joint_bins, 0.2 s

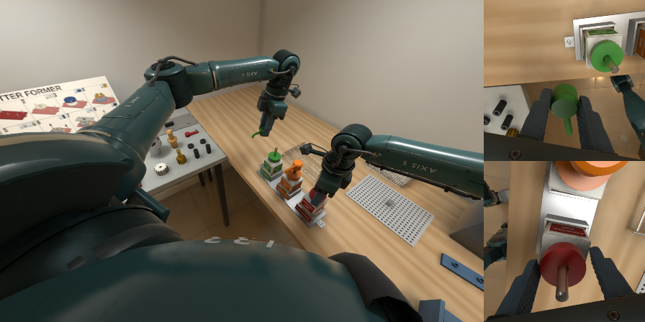R joints 91 13 -104 89 -89 77 -16, 448 -4 109, 0 -1 -100, 100 2 0, 57. L joints 90 34 -88 72 -90 103 -5, 537 242 197, -14 12 -98, -68 -74 1, 30. Torso joints 472. Base. Camera 96 44 540, 57 38 -73, 55 -83 0

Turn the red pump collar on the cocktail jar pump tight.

128 128 128 128 128 128 128 94 128 128 128 128 128 128 128 51 128 128 128 128
